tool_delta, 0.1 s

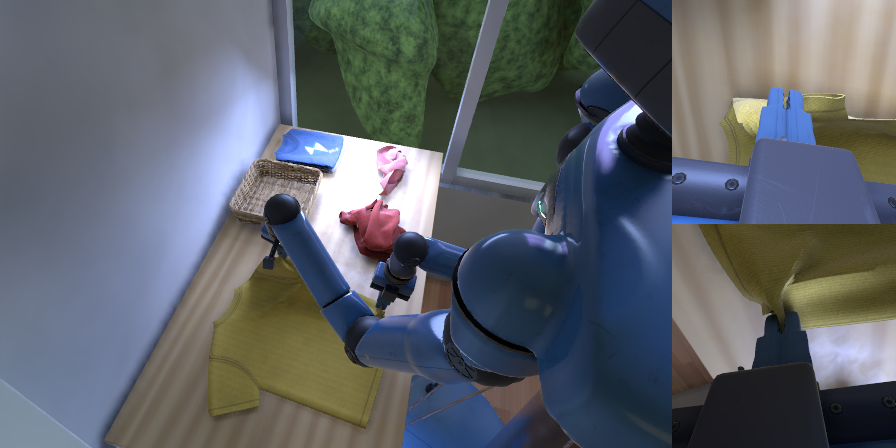R 145 974 599, -17 99 1, -94 -16 30, 4. L -105 911 708, -5 96 28, 88 18 -44, 4. Base. Camera 1036, 2 75 66, 100 -3 0

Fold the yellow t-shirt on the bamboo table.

R511499497499500502498 L478505486502504491498 B500500500
